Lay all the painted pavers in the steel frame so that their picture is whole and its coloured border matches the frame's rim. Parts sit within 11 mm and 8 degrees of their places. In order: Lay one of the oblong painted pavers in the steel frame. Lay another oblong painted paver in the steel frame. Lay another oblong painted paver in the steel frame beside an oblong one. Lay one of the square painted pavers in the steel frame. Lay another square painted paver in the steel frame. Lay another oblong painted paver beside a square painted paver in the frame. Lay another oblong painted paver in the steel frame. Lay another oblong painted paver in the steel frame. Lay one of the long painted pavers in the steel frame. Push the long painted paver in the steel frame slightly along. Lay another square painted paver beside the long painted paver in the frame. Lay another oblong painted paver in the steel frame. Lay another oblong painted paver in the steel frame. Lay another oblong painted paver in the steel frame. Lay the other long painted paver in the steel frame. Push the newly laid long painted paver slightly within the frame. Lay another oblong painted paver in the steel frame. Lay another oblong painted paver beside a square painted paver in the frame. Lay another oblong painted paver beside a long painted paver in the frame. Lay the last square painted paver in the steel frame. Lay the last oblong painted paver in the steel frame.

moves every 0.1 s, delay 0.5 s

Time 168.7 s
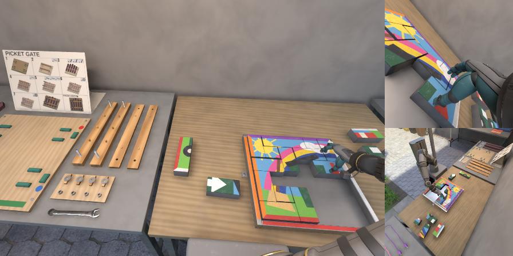C546 R625647349500598521498479598068t513500605i518581606m503580605e582565268

R417499511497475499500
R417499511497475499500
R417500511497475498500
R417500511497474498500
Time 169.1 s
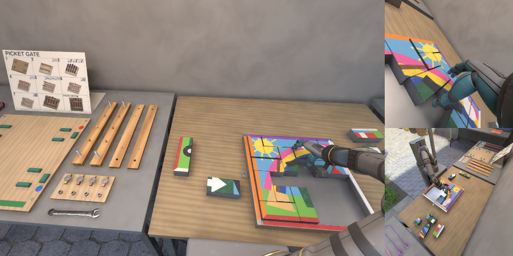C546 R599647353495599516472483594070t513498605i518581606m503580605e575560270

R417500511497474498500
R418499511497474498500
R417499510498475497500
R417499511498475497500
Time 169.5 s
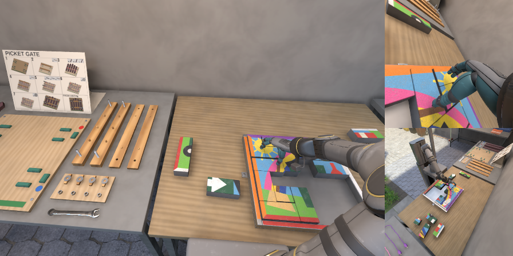C546 R571647357493599511445487583070t513498605i518581606m503580605e569557273

R417500510499475497500
R417500510499474497500
R419500510499475497500
R423500510499476497500
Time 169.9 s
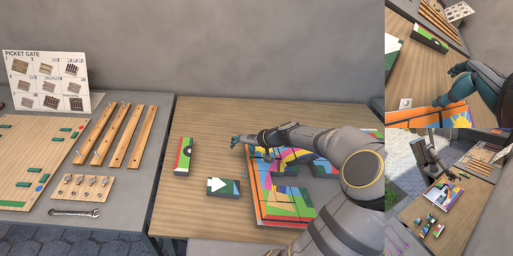C546 R547647360493600506426491566070t513498605i518581606m503580605e564558280

R436503508499481498500
R452506506500486498500
R472510503500492499500
R487511501
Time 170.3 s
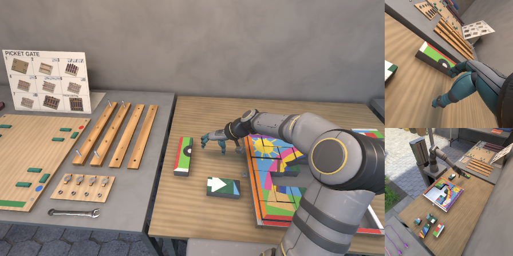C546 R517647364496600501408496539070t513498605i518581606m503580605e558561291

R496509500
hold
hold
hold
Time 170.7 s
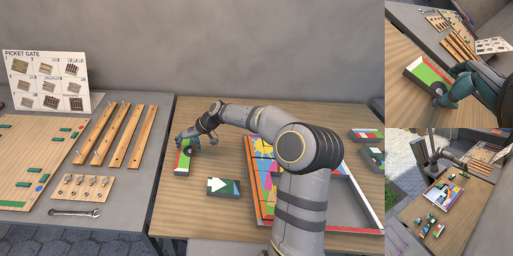C546 R494648367500600499401500515070t513498605i518581606m503580605e549568301

hold
hold
hold
R501504500501499500500
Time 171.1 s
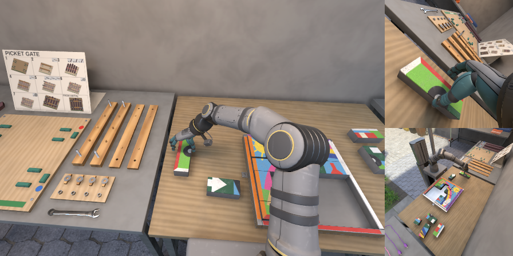C546 R490651367500600499401500512070t513498605i518581606m503580605e548570304

R501509500
R501516500
R501520500t500501500i500498500m500497500
R501521500500500501500t500503500i500496500m500495500
R501517500i500496500m500495500
R501511500t500503500i500496500m500495500
Rt500503500i500496500m500495500
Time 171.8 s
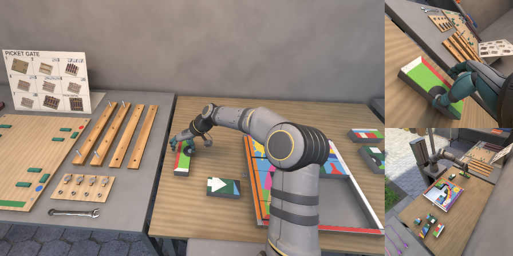C546 R490652367500600500401500512070t513498605i518581606m503580605e548571304

Ri500496500m500495500
Rt499502500i500496500m499500500
Rt499502500i500496500m500501500
Ri500501500
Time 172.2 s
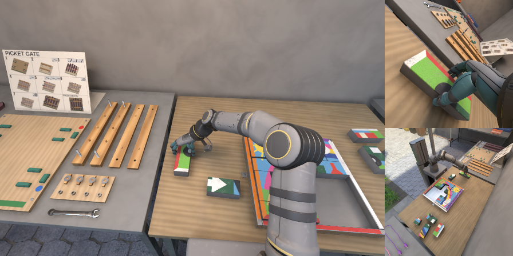C546 R491659367499600500401499511064t513500605i518577606m504576605e549574307

Rt500502500
hold
Rt500502500
Rt500505500i500495500m500497500
Rt501522498i499485499m500492499
Rt503537492i499475496m500486497
Rt503541489i499473495m500485497
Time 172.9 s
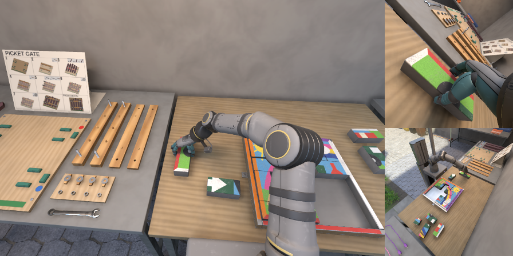C546 R491660367499600500401499511058t513504605i518574605m503574605e549574307

R501498500t503541488i500471494m500484497
R501493500t503541488m500483497
R503486499500503500500
R510475497500509500500i499471494
R519465495500518500500
R530462491500528500500
R538461488500536500500
R544469487500541500500
R546479486500543500500
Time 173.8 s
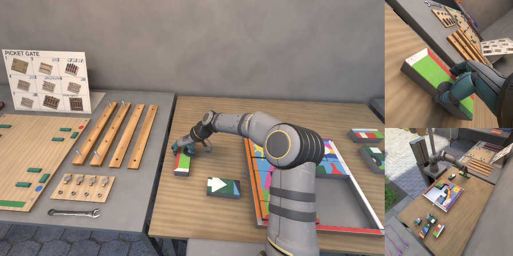C546 R491660367500600500401500511052t513507605i518572605m503572605e549574307

R546490486500544500500
R545495486500543500500
R542497487500540500500
R538497488500536500500
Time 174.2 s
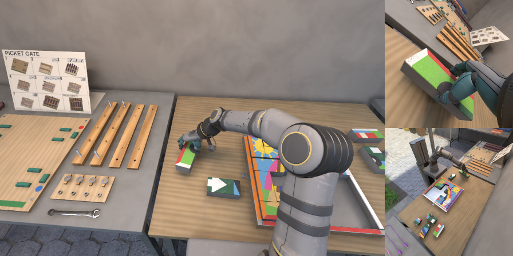C546 R499649365500600500407500538052t513507605i518571605m503572605e551563295

R532497490500531500500
R527497491500526500500
R522497493500520500500
R518497494500517500500
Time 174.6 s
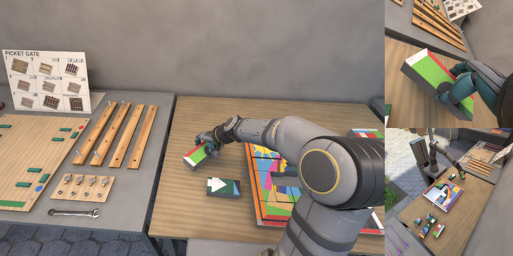C546 R513645360500600501437499577052t513507605i518571605m503572605e548553279

R516497495500515500500
R515497495500514500500
R514497495500513500500
R514497495499512500500
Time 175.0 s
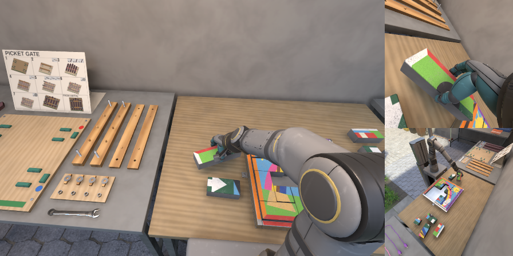C546 R525645357500600501470499596052t513507605i518571605m503572605e543550271

R513496495499512500500
R513496495500512500500
R513496496500513500500
R513497496500514500500
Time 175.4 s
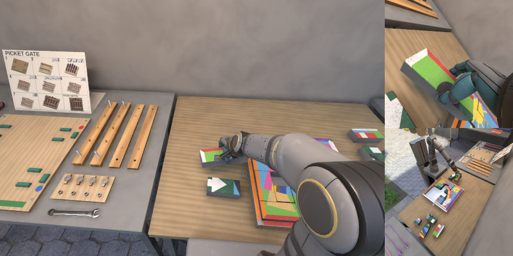C546 R529645355500600501487499599052t513507605i518571605m503572605e540549268

R514497495500515500500
R516498494500516499500
R518497493500518500500
R522498492500521500500
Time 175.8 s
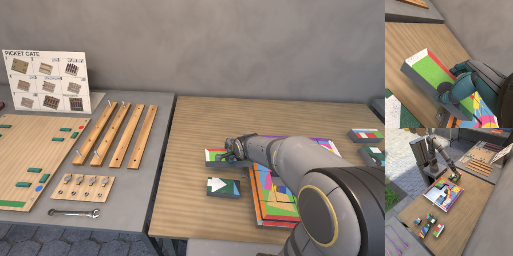C546 R534645353500600500502500600052t513507605i518571605m503572605e540548266

R527497490500527500500
R533498487500532500500
R538497485500538500500
R542498483500542500500
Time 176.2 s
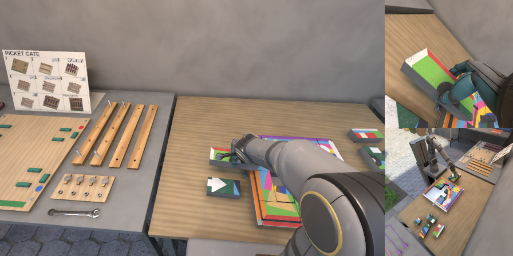C546 R538644352500600500516500599052t513507605i518571605m503572605e539548264

R543497482500544499500
R544497481500545499500
R543497480500544499500
R544497479500544500500
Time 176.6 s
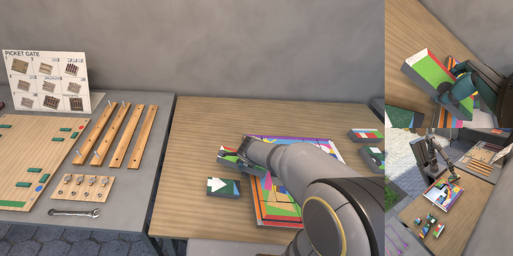C546 R547644348500600500545500589052t513507605i518571605m503572605e539548262

R544498479500544500500
R544497479500545500500
R543497478500545500500e504505521
R543497477500545500500e504506522
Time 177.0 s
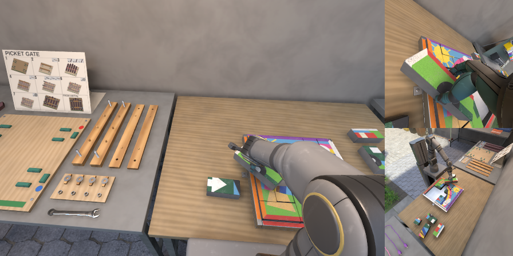C546 R559645343500600500578500563052t513507605i518571605m503572605e540548264

R542497477500544500500e506507523
R542497477499544499500
R543497477499544500500
R543497476500544500500
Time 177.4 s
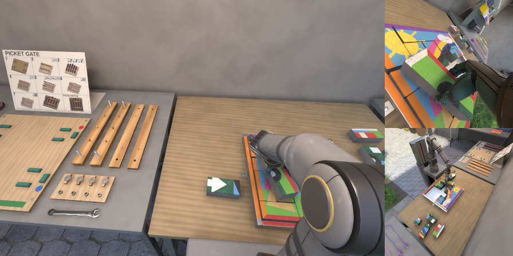C546 R575644335500600500599500511052t513507605i518571605m503572605e541549268

R543497476500544500500
R542497475500544499500
R542497475500544499500
R542497475500544500500
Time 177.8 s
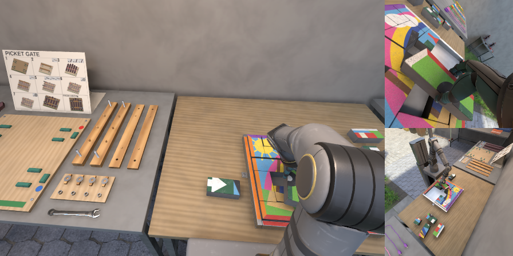C546 R589645327500600500592500460052t513507605i518571605m503572605e543551276

R541497475500542500500
R539497476500540500500
R532497480500533500500
R524498485500525500500
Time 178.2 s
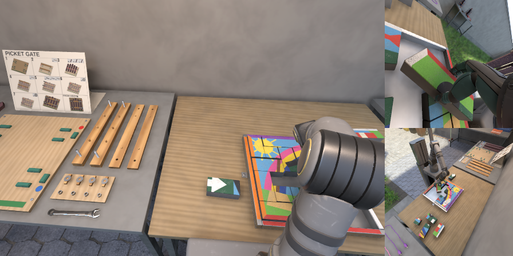C546 R601645320500600500566500425052t513507605i518571605m503572605e549555284

R514500492500515500500
R506503496
hold
hold
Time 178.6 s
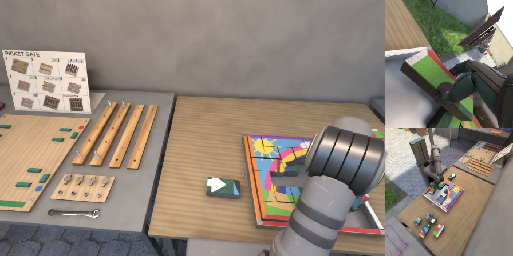C546 R616645311500600500516500401052t513507605i518571605m503572605e558561291

hold
R500497500
hold
hold
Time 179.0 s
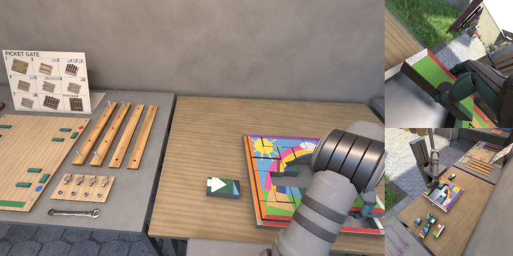C546 R623646307499600500492500400052t513507605i518571605m503572605e563566293

hold
R499500500499501499500
R498503500
R498506500499501499500
R499507500
R499507500
R499505500
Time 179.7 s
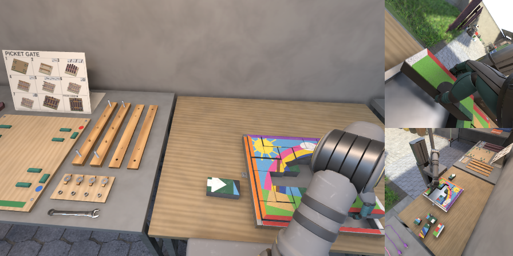C546 R623646307499600500492500400052t513507605i518571605m503572605e564566294

R499506500
R499507500
R500509500
R500510500
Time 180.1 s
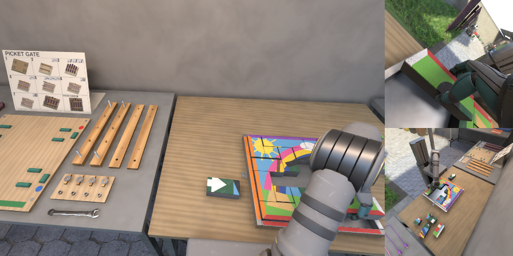C546 R622648307500600499492499400052t513507605i518571605m503572605e564567295

R501510499
R501510499
R501508500
R500505500
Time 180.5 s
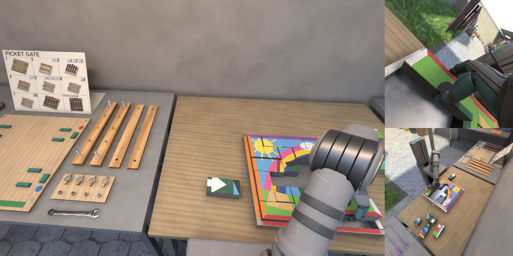C546 R622652307500600499491499400052t513507605i518571605m503572605e564568296

R500502500
hold
hold
hold
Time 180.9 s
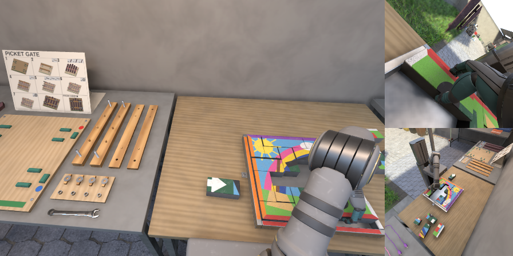C546 R623657307500600499491499400052t513507605i518571605m503572605e565570297

R500500501t501523497i499485499m501492499
R500500501499500500500t500499500i500499500m500499500
Ri500501500m500501500
R500499501t500498500i500501500m500501500
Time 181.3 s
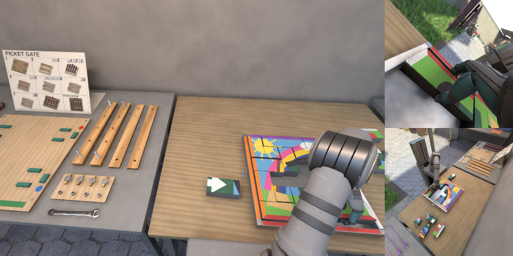C546 R623659307500600499491499400052t513507605i518571605m503572605e566571298

R499498501498500500500t500499500i500501500m500502500
R499497501496500500500t500498500i500502500m500502500
R500493501491500500500t500492499i500508500m500508500e503508505
R500491501487500501500t500494500i500509500
R500490500485501501500t500497500i500504500m500504500
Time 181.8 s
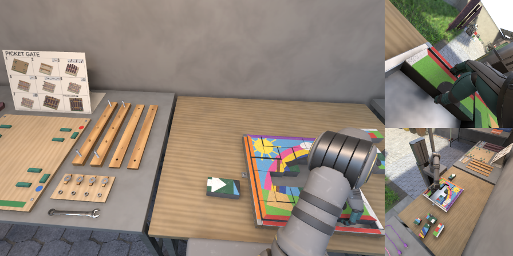C546 R623659307500600498491498400057t512505605i518573605m503574605e566571298

R500491497486500501500i500499500m500499500
R499493491490500501500t500502500i500496500m500497500
R499496486
R499498483
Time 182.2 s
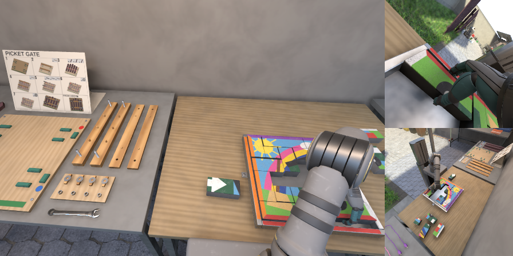C546 R623657307500600492491492401067t512500605i518579606m503579606e566572299

R499499484t500505501
R499500487t500508501
R500499492t501510501
R500498497t501512501
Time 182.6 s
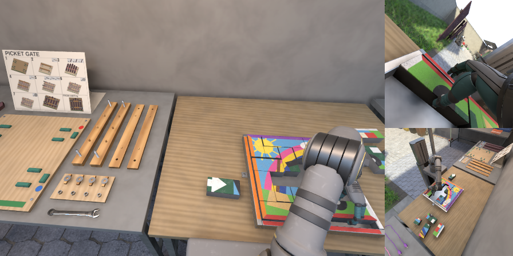C546 R623655306499598479491479403069t512498605i518580606m503580606e567576302

R500497500t501510501
R500497501t501510501
hold
hold
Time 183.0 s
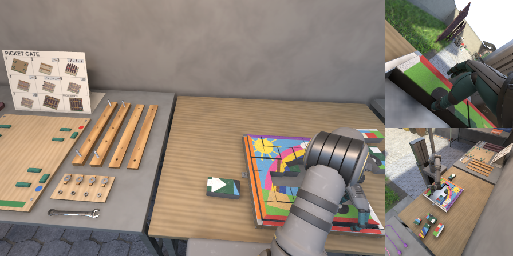C546 R622654301499597477492477403072t512494604i518578606m503579606e566574300

hold
R500494499t500505501i500502500m500502500
R500488501500499500500t500504501
R498480506501494500500
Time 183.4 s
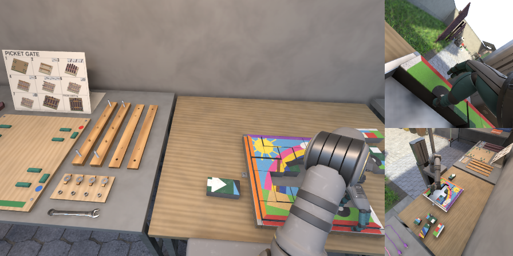C546 R622654301499597477492477403066t513500604i518578606m503579606e566574300

R495476514501487500500t500503501
R490479525502477500500t500497500
R486485535502468500500t500495499
R484492543503461500500
R483496547503457501500
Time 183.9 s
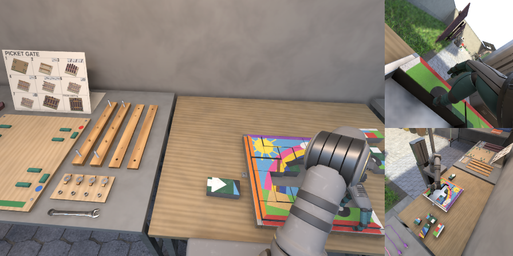C546 R622651301499597477492477403066t513502605i518580606m503580606e566573300

R482498548503456502500t500498500
R482499549503456502500
R482500548503456502500
R483500548503456502500
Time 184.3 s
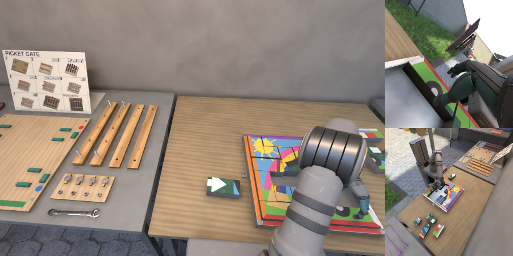C546 R619645309505598480518479404068t513500605i518580606m503580606e560568298

R483500548502456503500
R483500548501456503500
R483500548501456503500e497492490
R483499548501456503500
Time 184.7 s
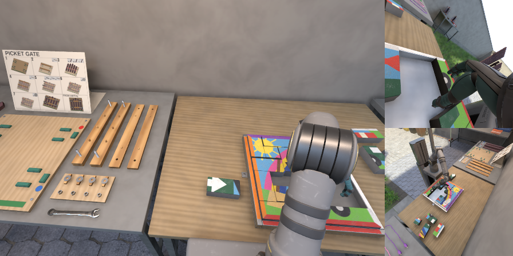C546 R614644326511598487562483424070t513498605i518580606m503580606e552563296

R484499548501456503500
R484499548501456504500
R484500548500456504500
R485500547500457504500
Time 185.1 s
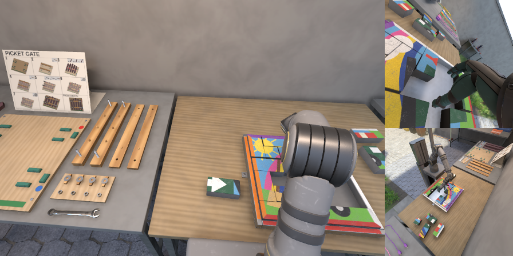C546 R609645342513599495592486464070t513498605i518580606m503580606e547560293

R486499545499459503500
R488499542499462502500
R489499538500465502500
R490500535500468502500
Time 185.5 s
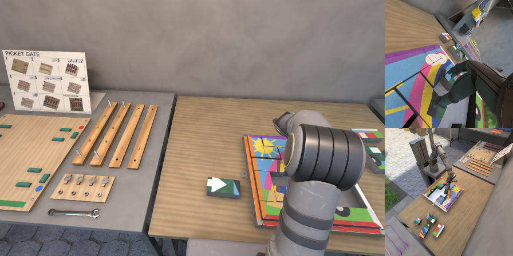C546 R603645358510600501599490513070t513498605i518580606m503580606e547558290

R490500533499470502500
R491500532499472502500
R491500531499473502500
R491500530499473501500
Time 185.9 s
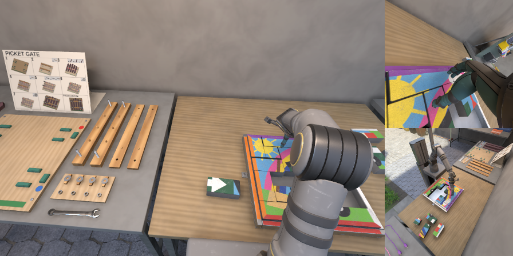C546 R598645373505600503582494557070t513498605i518580606m503580606e550559291

R490500530498472501500
R490499530498472501500
R491499530499472501500
R491499529499474501500
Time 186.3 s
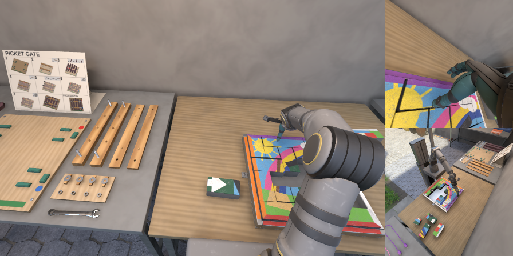C546 R595645383503600503561496579070t513498605i518580606m503580606e558563293

R493499524499478500500
R494500518499483500500
R497500511500490500500
hold
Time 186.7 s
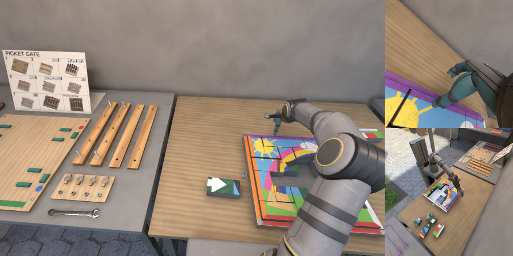C546 R591645394500600501530499595070t513498605i518580606m503580606e569570295

hold
R499500500500499500500
hold
hold
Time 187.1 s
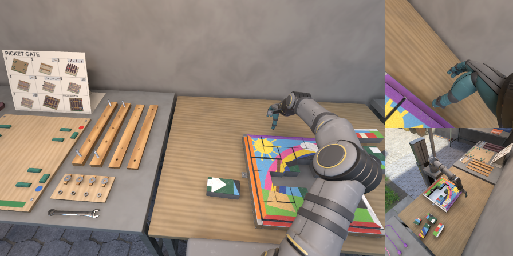C546 R589645402500600499506501600070t513498605i518580606m503580606e575581300

hold
hold
B500495500
B500487500
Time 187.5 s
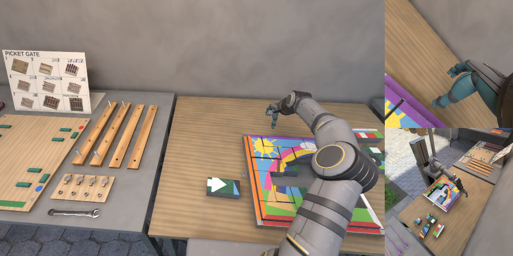C546 R588645403500600500503500600070t513498605i518580606m503580606e576583301

B500477499
B500468499
B500459499
B500451499
B500444499
B500438499
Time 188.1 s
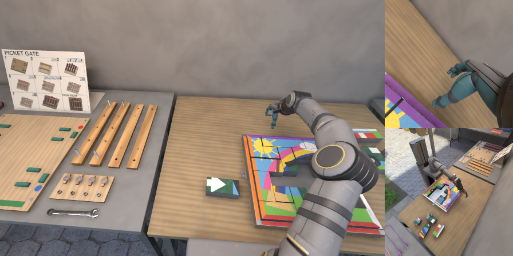C546 R589645403500600500503500600070t513498605i518580606m503580606e577583301

B500432499
B500428498
B500425498
B500425498
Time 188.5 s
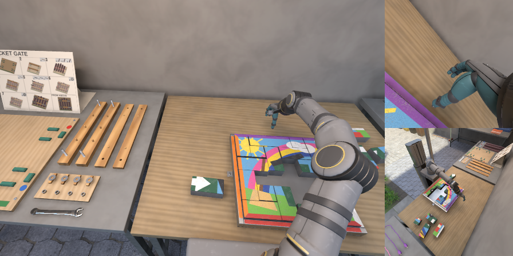C546 R588645403500600500503500600070t513498605i518580606m503580606e576583301

B500425499
B499426499
R500499500 B499428499
B500431498
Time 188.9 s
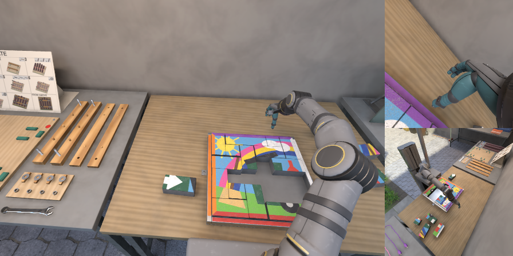C546 R588645403500600500503500600070t513498605i518580606m503580606e580583300

B500437498
B500443499
B500450499
B500458499
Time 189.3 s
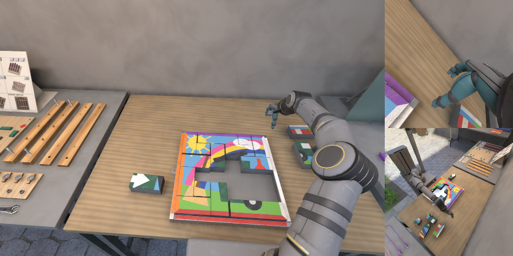C546 R588645403500600500503500600070t513498605i518580606m503580606e576583301

B500467499
B500477500
B500486500
hold
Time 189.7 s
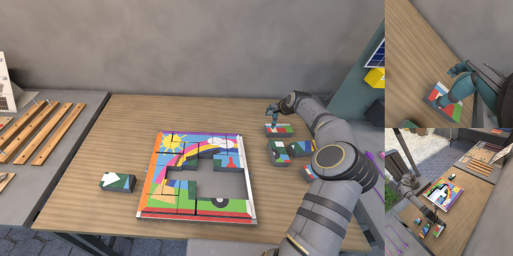C546 R588645403500600500503500600070t513498605i518580606m503580606e575583301

hold
hold
R498504501
R496509502
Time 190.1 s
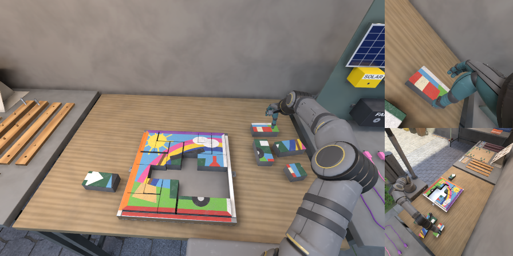C546 R588645403500600500503500600070t513498605i518580606m503580606e576583301

R491517503500499500500
R488521504
R491521503501499500500
R495518502
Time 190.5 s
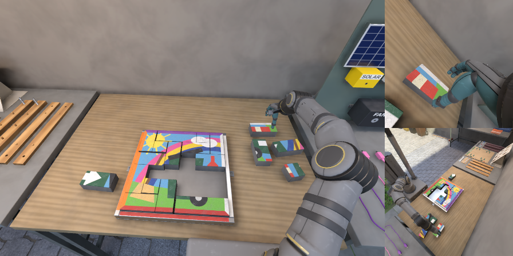C546 R588645403500600500503500600070t513498605i518580606m503580606e576583301

R498514501
R499512500
R500513500
R501515500t500502500i500498500m500498500
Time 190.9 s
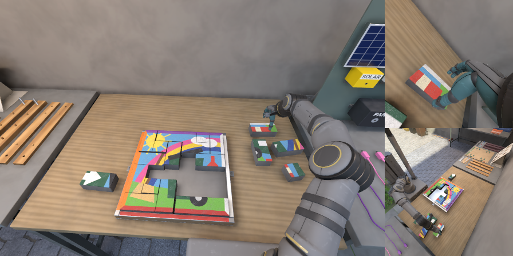C546 R586649404500600500502500600070t513498605i518580606m503580606e575585302

R501515500t500504500i500496500m500496500
R501512500m500496500
R500507500t500504500i500496500m500495500
Rt500503500i500496500m500495500
